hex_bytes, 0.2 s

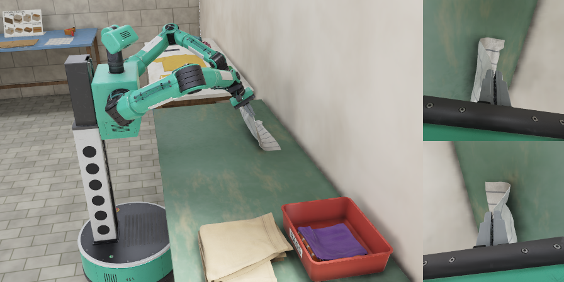R 173 762 1807, 49 87 8, -85 50 -17, 2. L 119 778 2161, 50 86 -5, 86 -50 13, 2. Base. Camera 968, -1 45 89, 100 3 0

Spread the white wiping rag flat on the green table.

7F396F8668318017CCFFA80569986A7D87FF839FFF800800800
